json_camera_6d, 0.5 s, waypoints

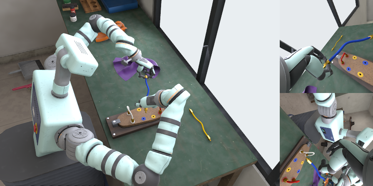R 29 49 1077, 0 13 99, -100 -1 0, 15, tips 14 20 90, 14 59 92, 5 37 62. L 30 -69 1259, 0 79 61, -100 -1 1, 3, tips 15 -27 91, 15 -48 91, 6 -38 52. Base. Camera 1084, 0 -67 -74
{"right": {"position": [0.029, 0.049, 1.077], "rotation": [-0.008, 0.991, -0.130, -1.000, -0.008, 0.002], "gripper": 0.015, "thumb": [0.014, 0.020, 0.090], "index": [0.014, 0.059, 0.092], "middle": [0.005, 0.037, 0.062]}, "left": {"position": [0.030, -0.069, 1.259], "rotation": [-0.010, 0.610, -0.792, -1.000, -0.007, 0.007], "gripper": 0.003, "thumb": [0.015, -0.027, 0.091], "index": [0.015, -0.048, 0.091], "middle": [0.006, -0.038, 0.052]}, "base": [0.000, 0.000, 0.000]}

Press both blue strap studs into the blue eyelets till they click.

{"right": {"position": [0.030, 0.057, 1.105], "rotation": [-0.039, 0.999, 0.009, -0.998, -0.039, -0.051], "gripper": 0.024, "thumb": [0.013, 0.014, 0.090], "index": [0.013, 0.065, 0.092], "middle": [0.005, 0.037, 0.061]}, "left": {"position": [0.030, -0.069, 1.258], "rotation": [-0.010, 0.609, -0.793, -1.000, -0.007, 0.007], "gripper": 0.000, "thumb": [0.015, -0.033, 0.089], "index": [0.016, -0.043, 0.090], "middle": [0.006, -0.038, 0.052]}, "base": [0.000, 0.000, 0.000]}
